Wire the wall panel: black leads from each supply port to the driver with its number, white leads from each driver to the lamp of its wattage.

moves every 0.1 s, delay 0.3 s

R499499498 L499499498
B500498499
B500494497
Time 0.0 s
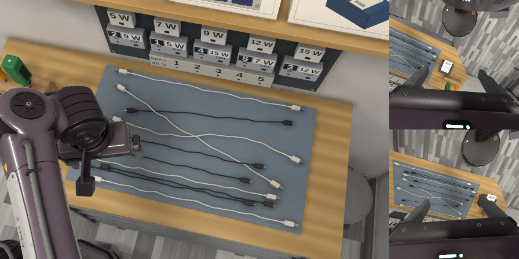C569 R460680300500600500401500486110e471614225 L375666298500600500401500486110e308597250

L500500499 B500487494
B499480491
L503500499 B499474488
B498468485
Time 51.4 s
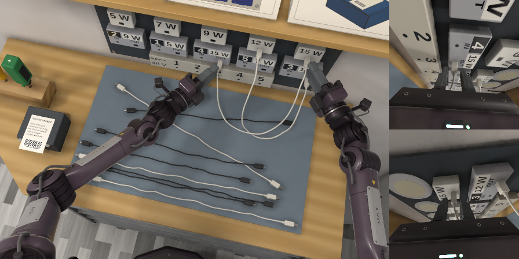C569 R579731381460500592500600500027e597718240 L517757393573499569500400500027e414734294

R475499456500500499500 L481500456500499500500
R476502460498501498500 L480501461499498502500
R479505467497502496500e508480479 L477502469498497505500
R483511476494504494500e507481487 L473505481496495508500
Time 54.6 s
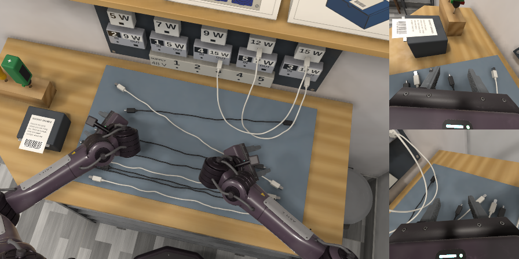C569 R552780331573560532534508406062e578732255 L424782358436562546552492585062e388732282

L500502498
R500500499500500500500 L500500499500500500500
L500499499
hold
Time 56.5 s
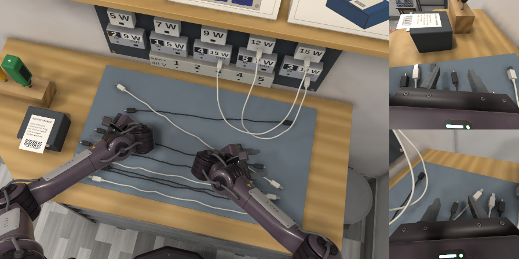C569 R553789331580557518523499403058e570735258 L425791359426557536543500590051e398735286

R500508499 L501508499
L501504499
hold
hold
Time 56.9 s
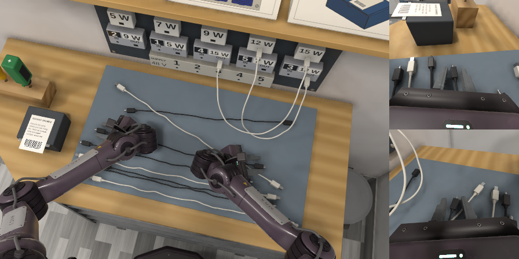C569 R553795331581557516520500402032e568736259 L426796359426557534542500591029e400735287

R500500499500500500468 L499501499500500500471
hold
R500499499
hold
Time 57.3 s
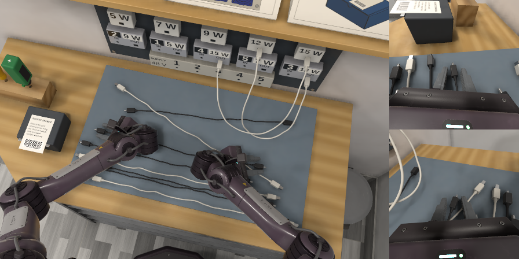C569 R553795331581557516520500402032e568736259 L426797359425557534542500591029e400735287

hold
hold
L500501499500500499500
hold
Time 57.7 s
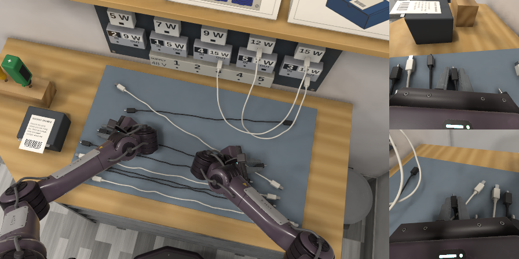C569 R553795331581557516520500402013e568736259 L426797359425557534542500591013e400735287

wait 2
R498497500 L500501499500500500510
R497495500 L500500499500500500507
R496496500 L501499498500500499500
R496498500
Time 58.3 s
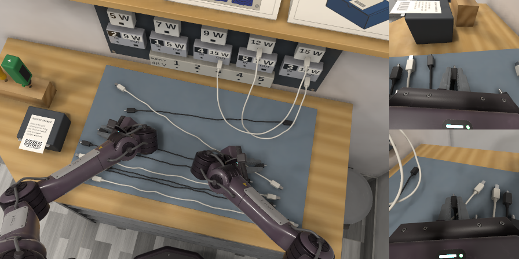C569 R553795330581557516520500402013e568736259 L426797359425557534541500591013e400735287

L501499498
L502500498
R500500499 L502501498500500500480
hold
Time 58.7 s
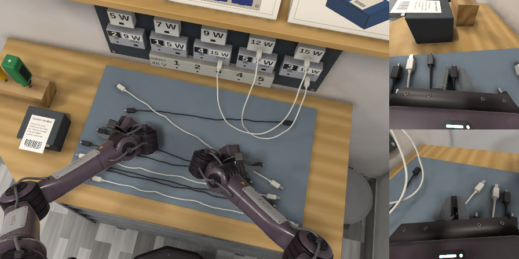C569 R551794331581557516520500402013e567736260 L426797359426558534541500591020e400735287

hold
hold
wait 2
R499496499500499501500 L500497499501501499500
R498493500501498502500 L501493499501503498500
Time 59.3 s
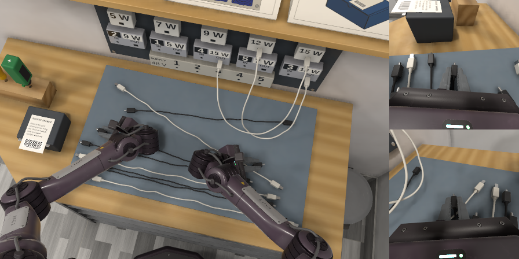C569 R551794331581557516520500402013e567736260 L427797358425557534541500591013e400735287

R498489500503496503500 L502485499501506497500
R496485500505494504500 L504478498502508496500
R493481503507492506500 L507475499503510495500
R490479506508490507500 L510475501503512494500
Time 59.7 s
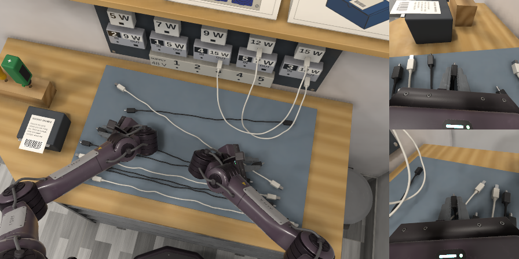C569 R551792331578559520523502403013e569736258 L427794358429559538546498589013e397735286

R486479510509489508500 L512477504504513493500
R482480513509488509500 L514478505504514492500
R480480514509487509500 L516479505504515492500
R479479514510487509500 L517479505504516492500
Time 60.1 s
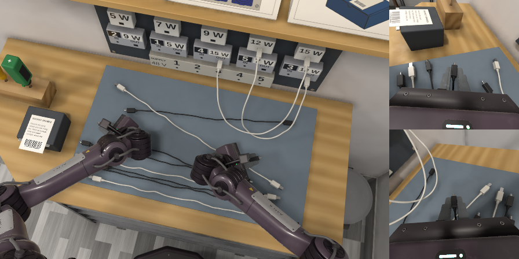C569 R546783334567563538536517408013e577732256 L431783359443563553560488579013e388731284

R479480514510487509500 L517479505504516492500
R479480514509487509500 L517478505504515492500
R478482514509487510500 L518479505504515492500
R475486515510488510500 L518482505504516492500
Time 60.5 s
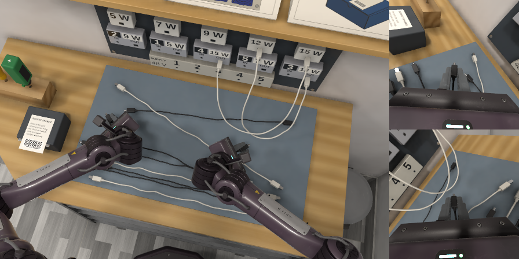C569 R538775340551565557548533419013e581729256 L438775362462565566573477564013e382727283

R470492517510488509500 L518485505504516492500
R466499520510487509500e499481519 L518487506504515492500
R462505521509487509500e493485521 L518489507504515492500e489483499
R460509520509487509500e488487524 L518490507504516492500
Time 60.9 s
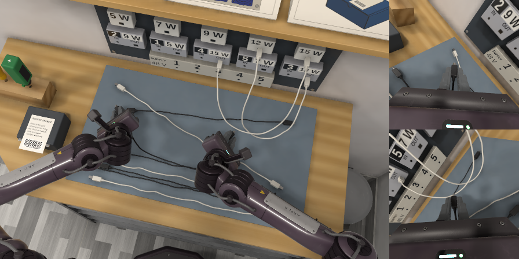C569 R525768348526560575557553437013e586719260 L447766365490563577583463541013e373716283

R459510520510487510500e483493523 L518491506504516492500
R459510520510487510500 L518491506505515492500
R459509520510487509500 L518490506505515491500
R460509519509487509500 L518490506504515492500
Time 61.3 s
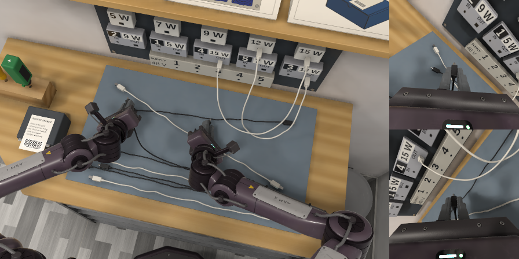C569 R507772357502551586558569457013e581714270 L454762368516558580585451518013e368709282

R462509520509488509500 L518490507504515493500
R467509522508489508500 L517491510503513493500
R477507527506492506500 L515493518502510494500
R488504532504495504500 L514495526502507496500
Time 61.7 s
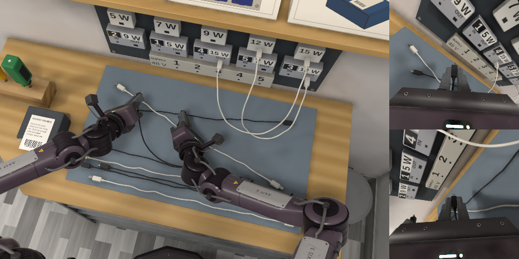C569 R489776367479537590554582479013e570717276 L462758372541549577580440495013e367707281

R499502536502497503500 L513497533
R507501538e478498510 L511498537500501500500
R510500535 L509498536
R509499530 L507498530
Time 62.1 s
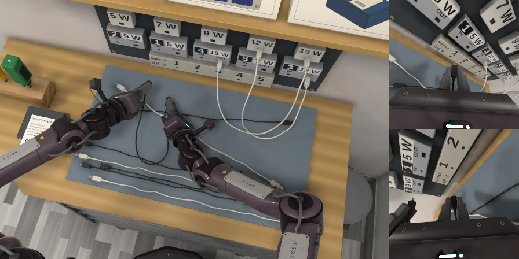C569 R482778381468529590549586490013e559720280 L468756384552544573575435485013e372710286

R506499522 L505498522
R505498515 L504499515
R503498508 L503499508
R502499504 L502498503
